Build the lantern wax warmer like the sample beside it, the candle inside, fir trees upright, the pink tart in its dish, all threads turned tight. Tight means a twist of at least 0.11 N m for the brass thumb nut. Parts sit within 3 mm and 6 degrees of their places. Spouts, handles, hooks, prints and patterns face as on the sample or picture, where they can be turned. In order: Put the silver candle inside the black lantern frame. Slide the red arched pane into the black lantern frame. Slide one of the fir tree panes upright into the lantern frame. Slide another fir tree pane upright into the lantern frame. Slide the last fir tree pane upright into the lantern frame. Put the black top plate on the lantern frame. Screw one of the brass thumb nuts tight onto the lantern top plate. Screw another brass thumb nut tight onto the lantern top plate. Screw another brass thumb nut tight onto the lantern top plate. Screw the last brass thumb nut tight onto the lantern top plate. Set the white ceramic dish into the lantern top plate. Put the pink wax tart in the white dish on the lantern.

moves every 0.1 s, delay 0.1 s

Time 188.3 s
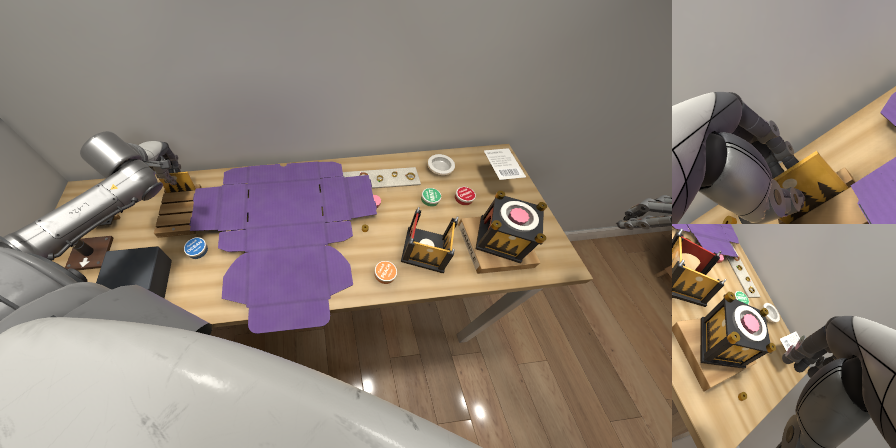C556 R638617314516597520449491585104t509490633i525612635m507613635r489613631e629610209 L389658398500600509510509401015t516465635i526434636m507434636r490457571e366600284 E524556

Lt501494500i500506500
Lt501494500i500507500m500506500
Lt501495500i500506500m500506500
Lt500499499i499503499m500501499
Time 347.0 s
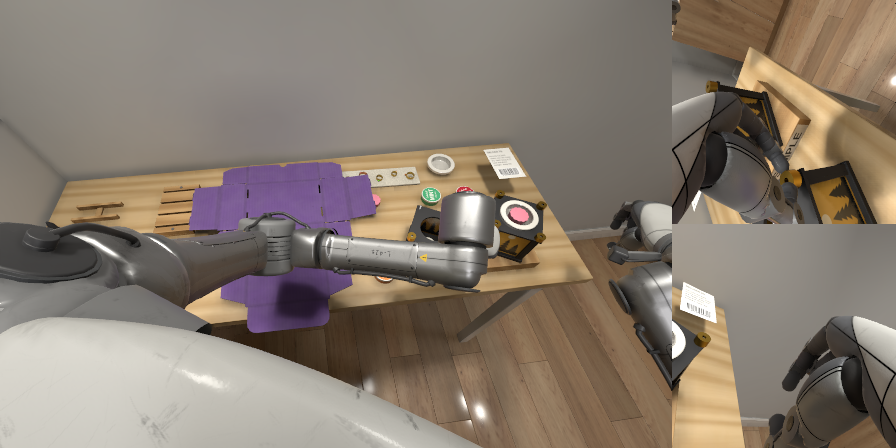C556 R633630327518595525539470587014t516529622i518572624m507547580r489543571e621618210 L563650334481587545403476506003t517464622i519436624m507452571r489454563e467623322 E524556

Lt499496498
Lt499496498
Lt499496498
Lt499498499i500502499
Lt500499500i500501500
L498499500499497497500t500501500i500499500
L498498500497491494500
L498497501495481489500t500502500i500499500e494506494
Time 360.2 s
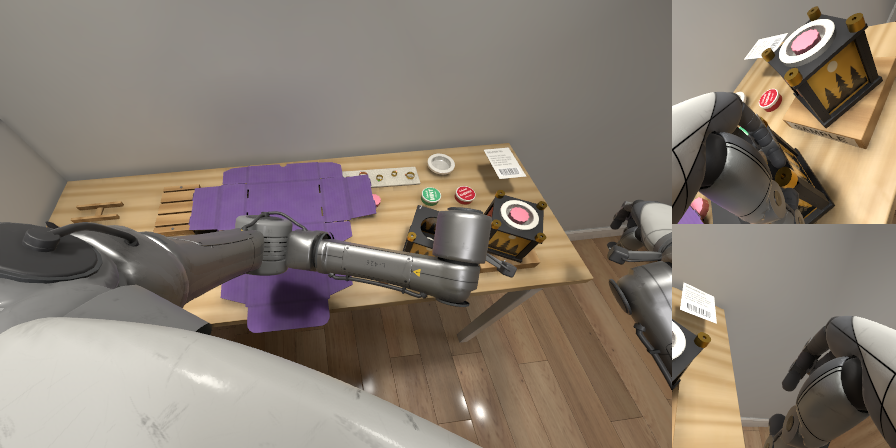C556 R633630327518595525539470587014t516529622i518572624m507547580r489543571e621618210 L563651333500600500450500414012t516469622i518429624m507453580r489457571e465623322 E524556

Le510524458
L498500499e512522456
Le514518455
Le512511467
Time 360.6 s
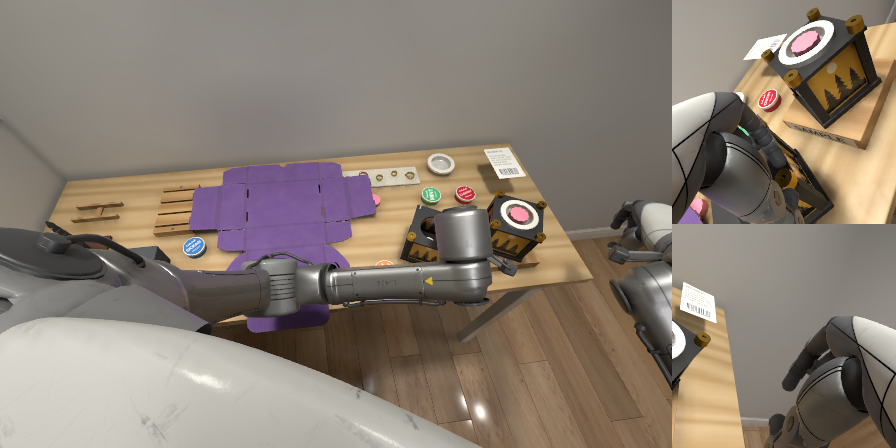C556 R633629328518595525539470587014t516529622i518572624m507547580r489543571e621618210 L563651333500600500450500414012t516469622i518429624m507453580r489457571e468633306 E524556

hold
L498500500
hold
hold
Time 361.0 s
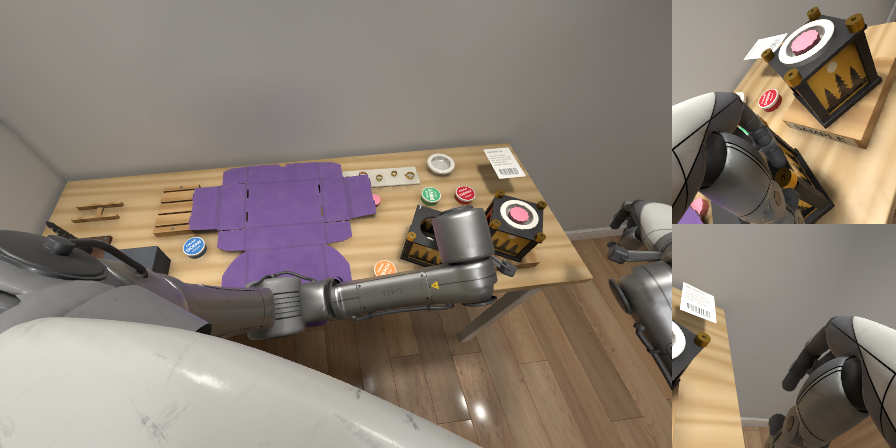C556 R633630328518595525539470587014t516529622i518572624m507547580r489543571e621618210 L563651334500600500450500414012t516469622i518429624m507453580r489457571e471636297 E524556

Lt500499500i500502500
L499499500t501496500i501505500e499497509
Li501505500e497495513
L498500501500501500500t501496500i501506500e497495512
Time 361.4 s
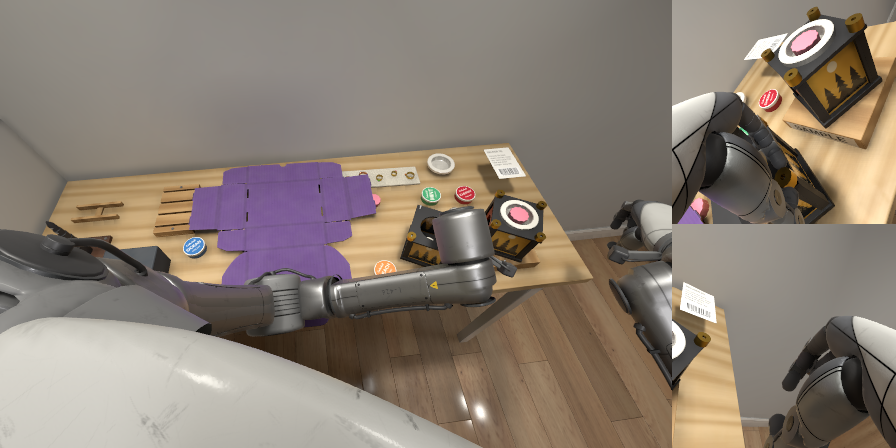C556 R633630328518595525539469587014t516529622i518572624m507547580r489543571e621618210 L563651334500600500450500414009t517467622i518431624m507453580r489457571e470636298 E524556

L498500500t501496500i500500499e497496511
L499499499500501500500t500501500i500501499e497496512
L499499499500503500500t500497499i501506498m500500499e496495513
L499499500500507500500t500493497i501511496m500500496r500500497e492494517
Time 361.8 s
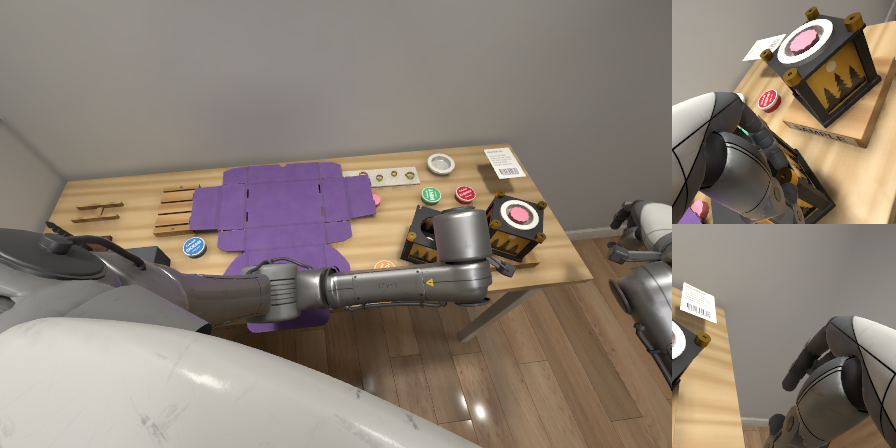C556 R633630328518595525539469587014t516529622i518572624m507547580r489543571e621618210 L563651334500600501448500415006t517465622i518432624m507453580r489457571e468634303 E524556

L499499500499514500500t501489496i502513494e484488529
L499499499499523500500t501490497i502512495m500500497r500500497e478484535
L498499499500535500500t501489497m500500497r500500497
L499499500499544499500t501489497m500500497r500500497
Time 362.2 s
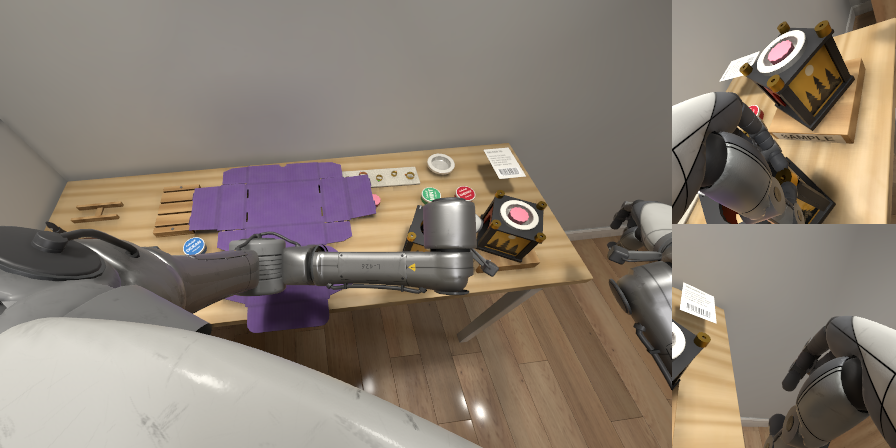C556 R633630328518595525539470587014t516529622i518572624m507547580r489543571e621618210 L563651334499600501427500432004t517464621i518435623m507453576r489457568e462629314 E524556

L499499500499548499500t500490497m500500497r500500497
L499499500499550499500t500490497m500500497r500499497
L499499500499550500500t500490497m500500497r500499497
L499498500499550500500t500489497m500500497r500499497
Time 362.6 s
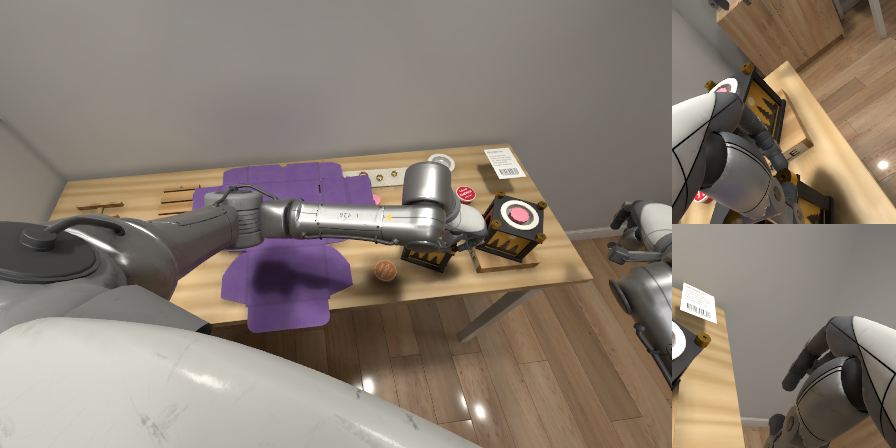C556 R633630327518595525539469587014t516529622i518572624m507547580r489543571e621618209 L563651334499600501400499498004t517464622i518435623m507453572r489456564e453617332 E524556

L499498500499549499500t500489496m500500497
L499499500498549499500t500489496m500499497r500499498e526460524
L500499500498550500500t500490496
L500498499499550500500t500490497r500498499
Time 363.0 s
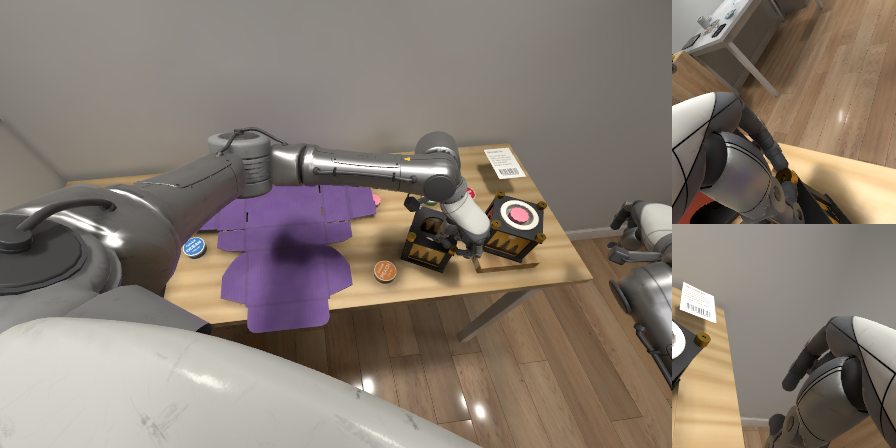C556 R633630327518595525539469587014t516529622i518572624m507547580r489543571e621619209 L563652334499600501432499573004t517463621i518435623m507452568r489455561e462594348 E524556

L500498499499550500500t500490497
L499498499499550500500t500490497
L499498499500550500500t500490497
L499499499500548501500t500490497
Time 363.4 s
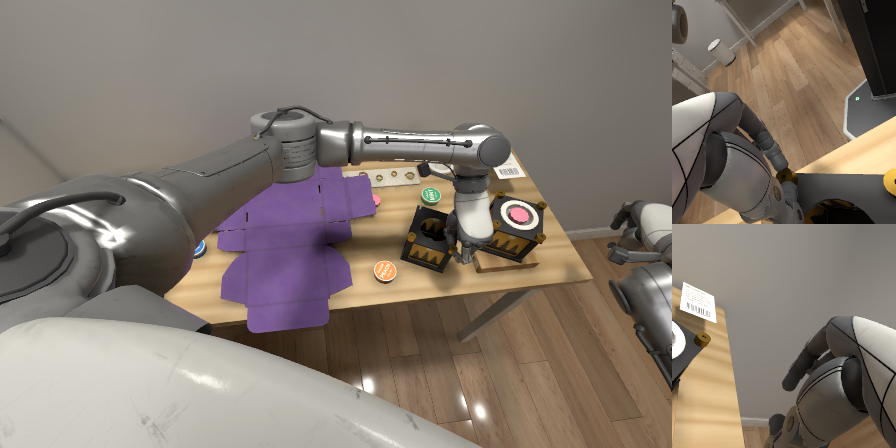C556 R633630327518595525539470587014t516529622i518572624m507547580r489543571e620618209 L563651334501600500491500600004t517463622i518434624m507452568r489453560e477588347 E524556

L499498499500541501500t500490497
L499498499500530501500t500490497e534486488
L499499499500517501500t500490496
Lt500490496
